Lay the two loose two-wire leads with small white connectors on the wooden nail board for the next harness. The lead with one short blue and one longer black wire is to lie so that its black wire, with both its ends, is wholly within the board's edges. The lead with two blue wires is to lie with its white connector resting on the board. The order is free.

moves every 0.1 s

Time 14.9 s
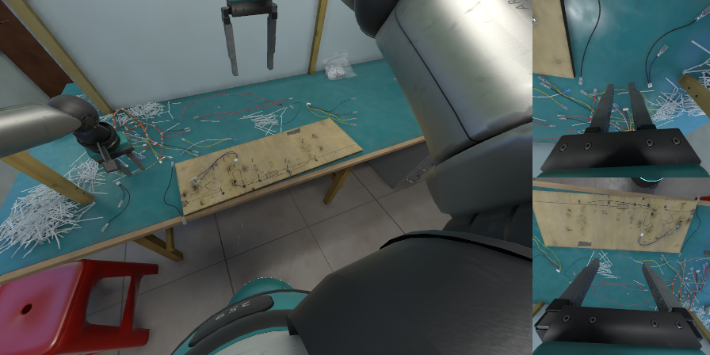C554 R492552368500600500407500464080e537510321 L396611334484597518425499434027e398531260

L455508488501487501500
L462507490501488500500
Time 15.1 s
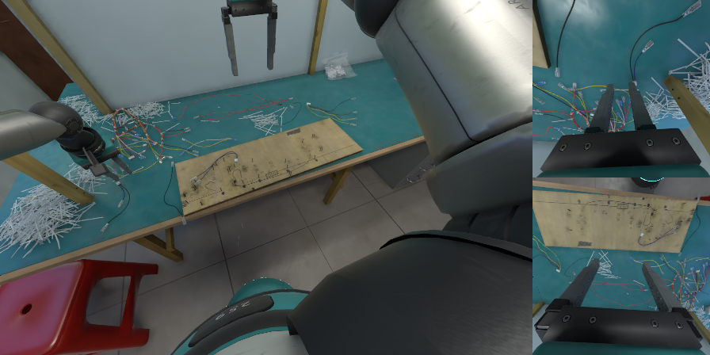C554 R492552368500600500407500464080e537510321 L389612332482597517430499429027e397532258

L472506492501491500500
L483504495501495501500
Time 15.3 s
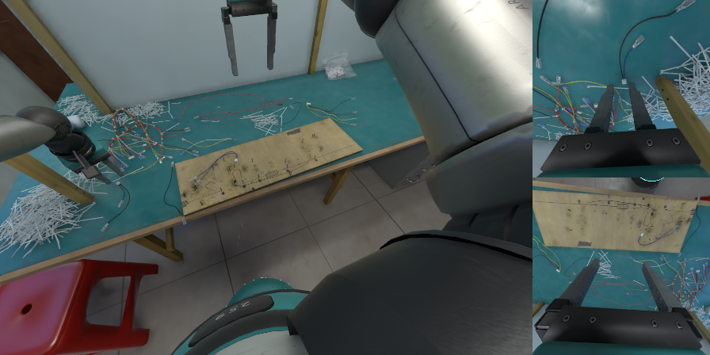C554 R492552368500600500407500464080e537510321 L381614330480597516436500423027e396533256

L493501498e499497499
hold
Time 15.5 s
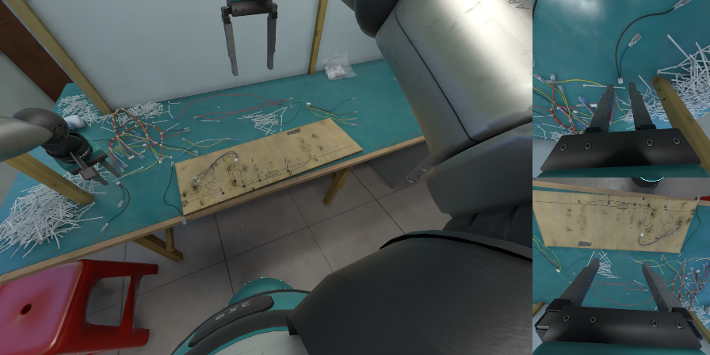C554 R492551368500600500407500464080e537509321 L380614329480597517436500423027e395533256

L501499501500500500500
hold
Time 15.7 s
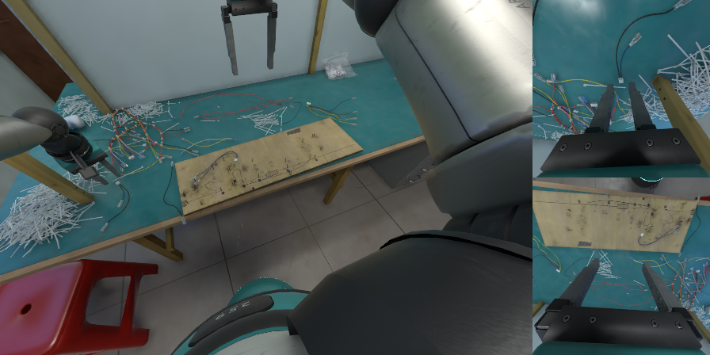C554 R492551368500600500407500464080e537509321 L380614329480597517436500423027e396532256

L499504501
L498510502
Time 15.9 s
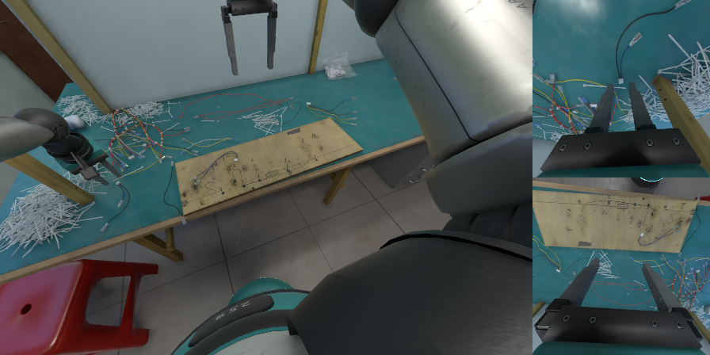C554 R492551368500600500407500464080e537509321 L380615330480597516436500423027e396533256

L498514503
L497515503
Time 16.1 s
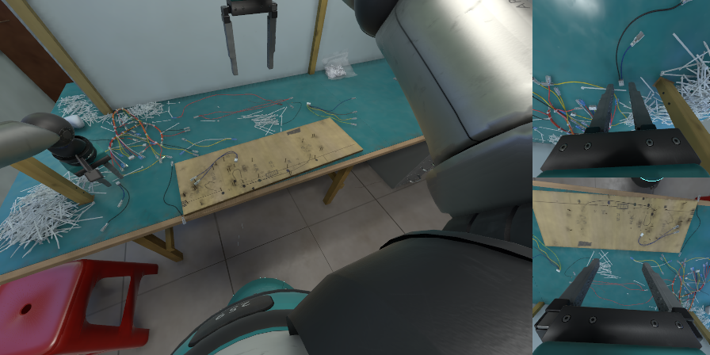C554 R492551368500600500407500464080e537509321 L379618330480597516436500423027e397535257

L497514503
L497512503
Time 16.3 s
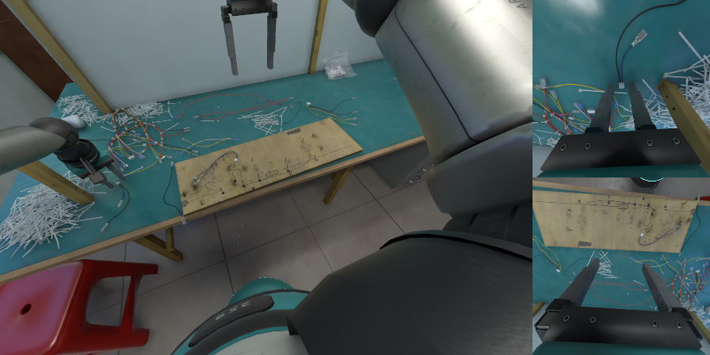C554 R492551368500600500407500464080e537509321 L379621331480597516436500423027e398537259

L498509501
hold
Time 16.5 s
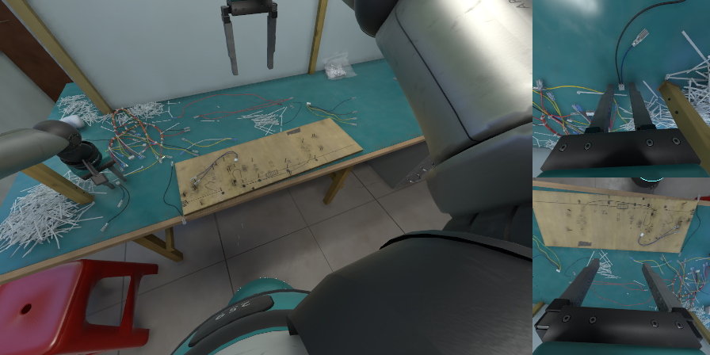C554 R492551368500600500407500464080e537509321 L378622331480597517436500423027e399538260

hold
hold
L500501500500500500473
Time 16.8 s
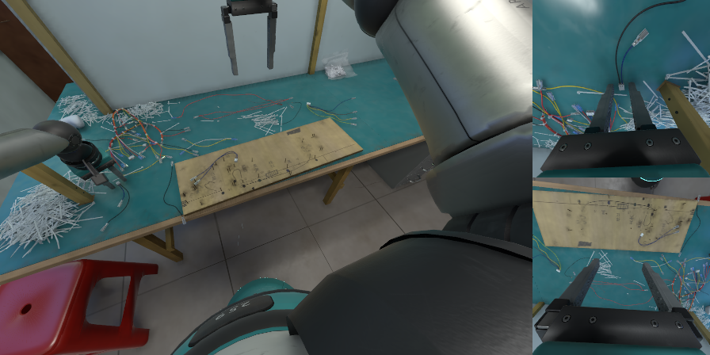C554 R492551368500600500407500464080e537509321 L378622331480597516436500423027e399538260

hold
hold
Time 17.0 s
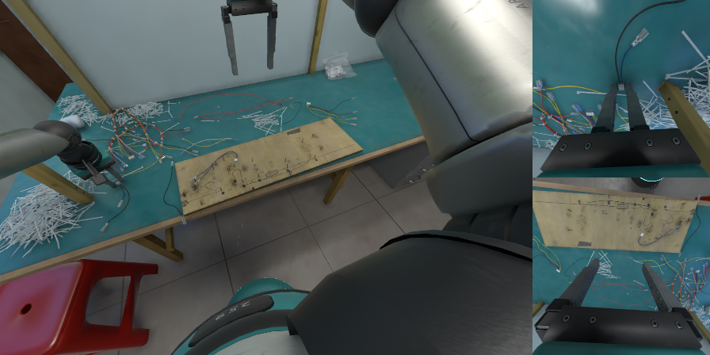C554 R492551368500600500407500464080e537509321 L378622331480597516436500423011e399538260

hold
L500500501
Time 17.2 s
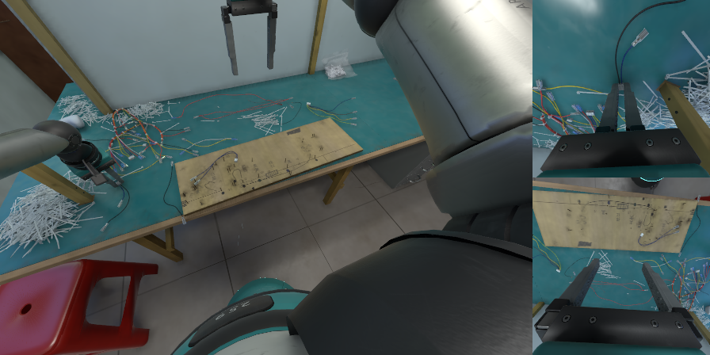C554 R492551368500600500407500464080e537509321 L378622331480597516436500423009e399538260

L500499501
L501491500500501500500
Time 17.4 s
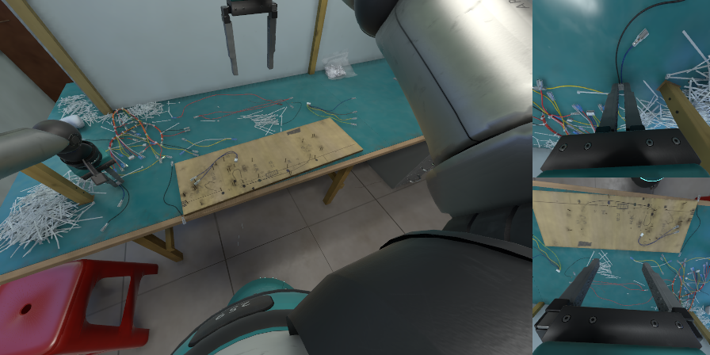C554 R492551368500600500407500464080e537509321 L379622331480597516436500423009e399538260

L503479500
L506467500500502500500
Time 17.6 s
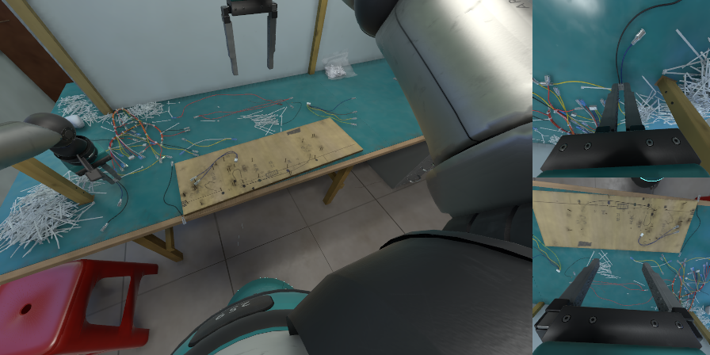C554 R492551368500600500407500464080e537509321 L379618331480597517436500423009e398536258

L509460500500504500500e491477490
L512457500501505500500e491475489
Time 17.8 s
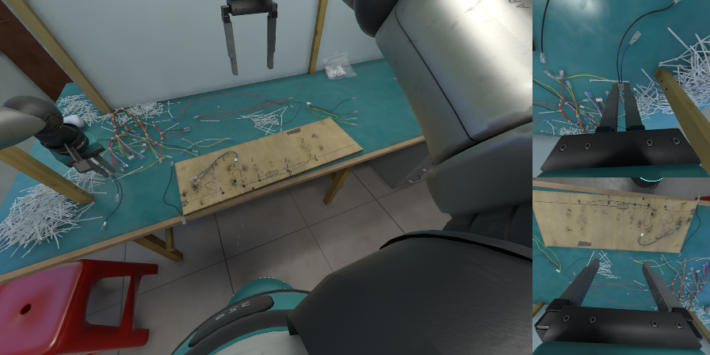C554 R492551368500600500407500464080e537509321 L382606331480596518433500426009e396530256

Re501496500 L515457500501506500500e493477491
L518457500500507501500e496479493
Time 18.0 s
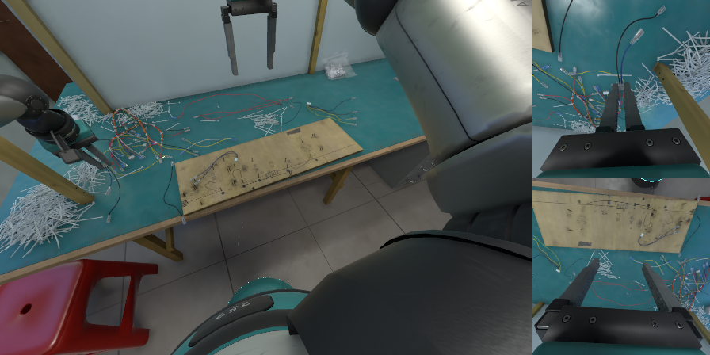C554 R492551368500600500407500464080e537509321 L385597332481596520429501429009e394526254

L520458500500508501500e497480494
L520462499500508500500e498482495
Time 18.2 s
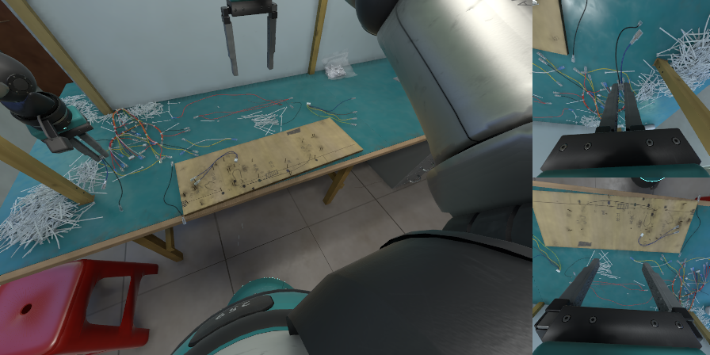C554 R492552368500600500407500464080e537509321 L390588331482596521425500434009e393522252

L519465500501507500500
L516473500501505500500
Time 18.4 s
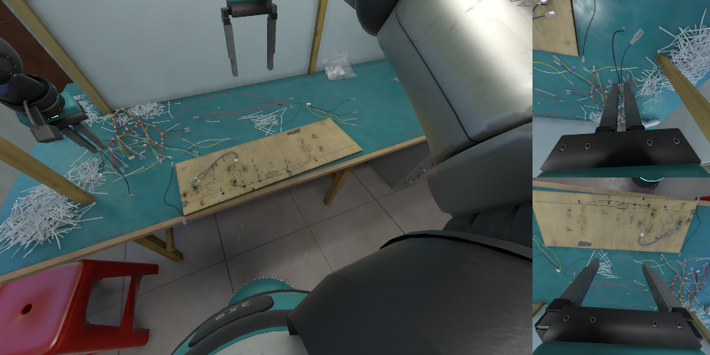C554 R492552368500600500407500464080e537509321 L394581331482596523422501438009e393518251

L511482501500504500500
L505491500
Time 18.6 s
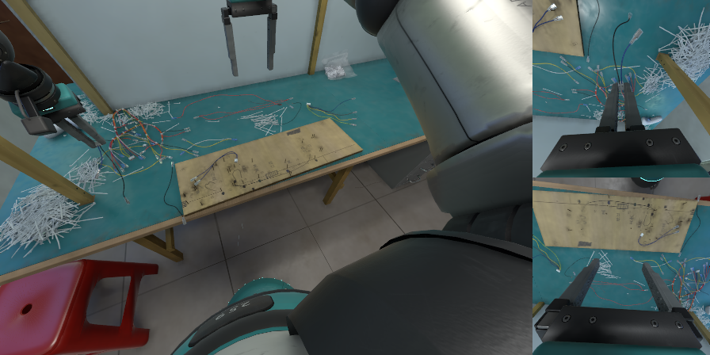C554 R492552368500600500407500464080e537509321 L396578331483596523420501440009e393516251

L502497500
hold
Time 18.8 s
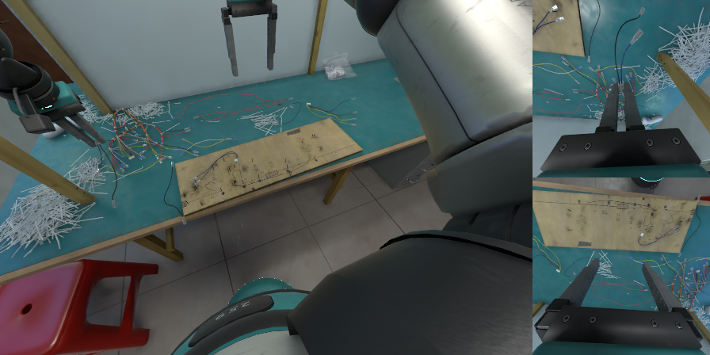C554 R492552368500600500407500464080e537509321 L396578331483596523420500440009e393516251

hold
hold
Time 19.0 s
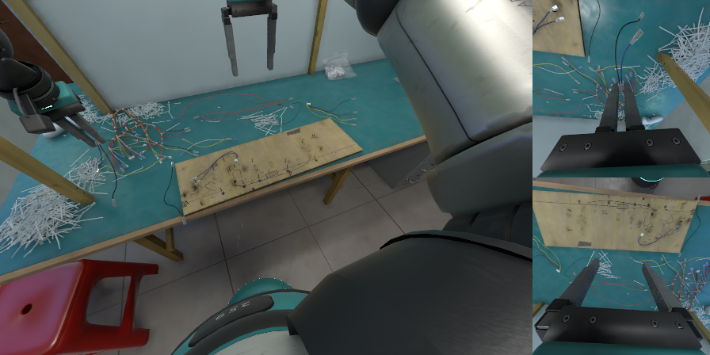C554 R492552368500600500407500464080e537509321 L396578331483596523420501440009e393516251

hold
hold
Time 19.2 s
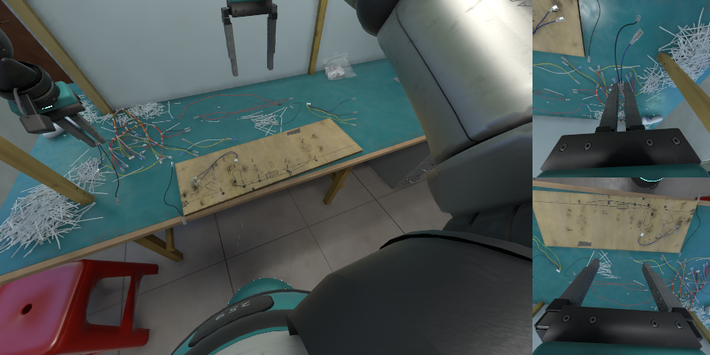C554 R492552368500600500407500464080e537509321 L396578331483596523420501440009e393516251

hold
hold
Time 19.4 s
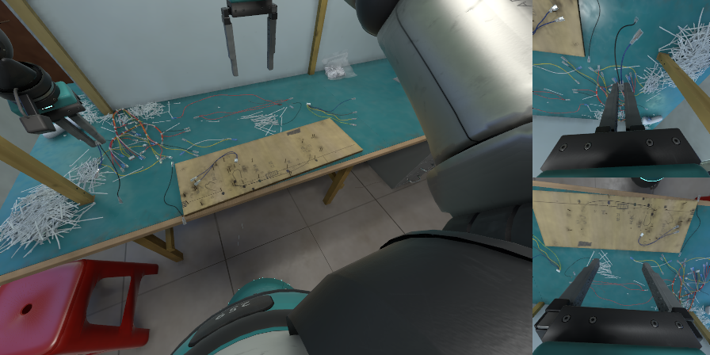C554 R492552368500600500407500464080e537509321 L396578331483596523420500440009e393516251

L512500503500501500500
L525500507501503500500
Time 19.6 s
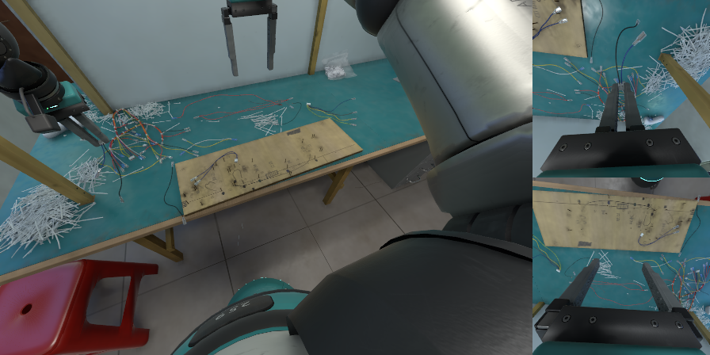C554 R492552368500600500407500464080e537509321 L400578332484596524419501441009e393516252

L537501511501505501500
L545501512501506501500
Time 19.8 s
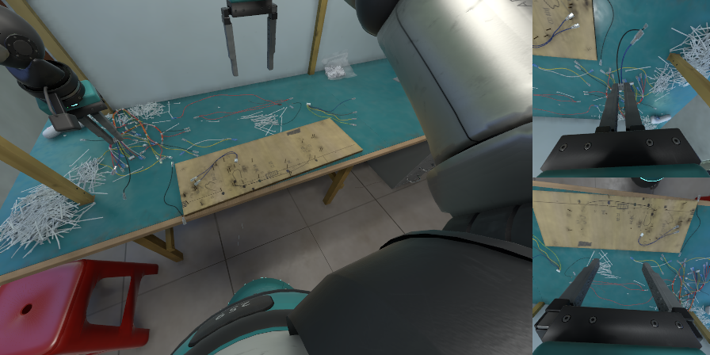C554 R492552368500600500407500464080e537509321 L406578334484596525418501443009e395516255

L550500513501506500500e515495521
L550500514501506500500e518494523
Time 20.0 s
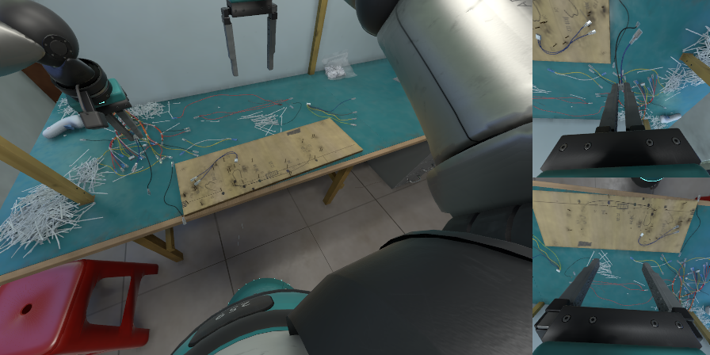C554 R492552368500600500407500464080e537509321 L420578338485595526414501448009e398515260

L550500514500506500500
L551501513500506500500
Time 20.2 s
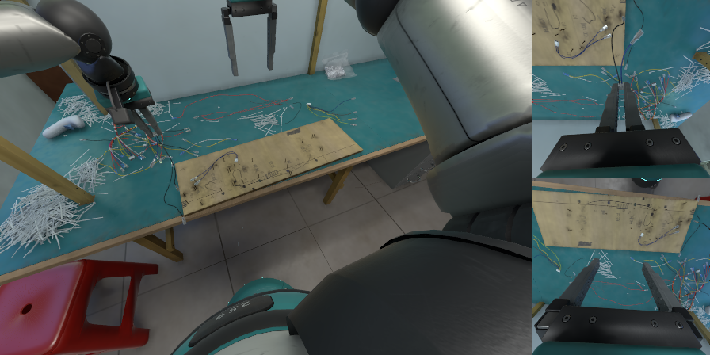C554 R492552368500600500407500464080e537509321 L431578341486595527412500452009e403514265

L551501513501506500500
L551501514501507500500
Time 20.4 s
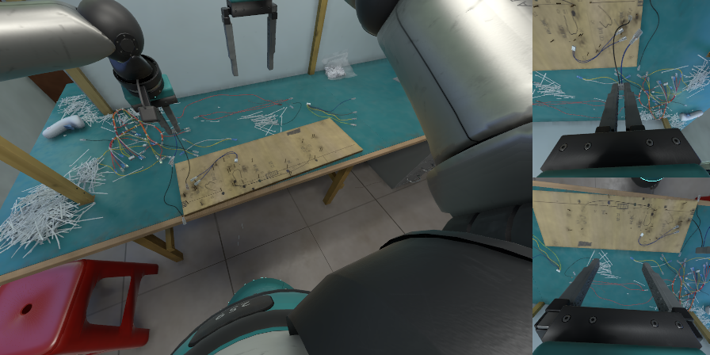C554 R492552368500600500407500464080e537509321 L442578344487595528410500457009e409515271

L551501514501507500500e530497523
L550501513501506500500
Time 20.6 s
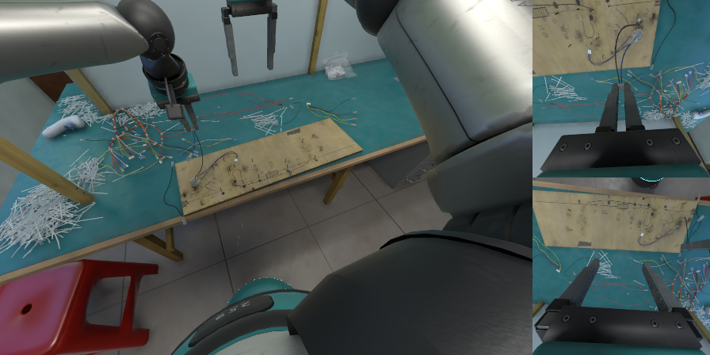C554 R492552368500600500407500464080e537509321 L453578347488595529408501461009e415514276

L550501513501506500500
L548505514501507500500
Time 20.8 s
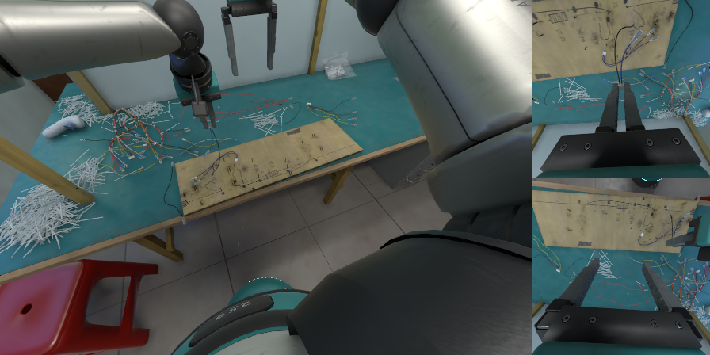C554 R492552368500600500407500464080e537509321 L464579349489595530406501466009e423514281

L537517513501507500500
L526528511501506500500
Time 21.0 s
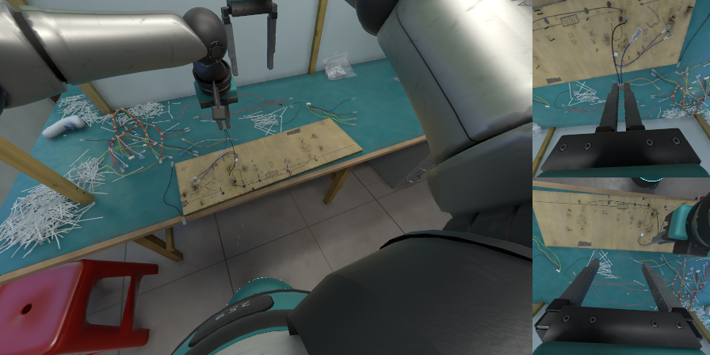C554 R492552368500600500407500464080e537509321 L472584352491595531404500470009e430517284

L517535510501505500500
L514537511501505501500e518520507
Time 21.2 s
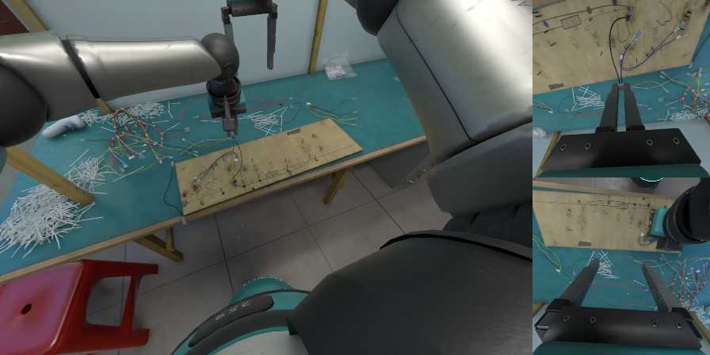C554 R492552368500600500407500464080e537509321 L476592354492594532403500474009e434522286

L514537512501504501500e521518506
L516535512501504500500e522522505
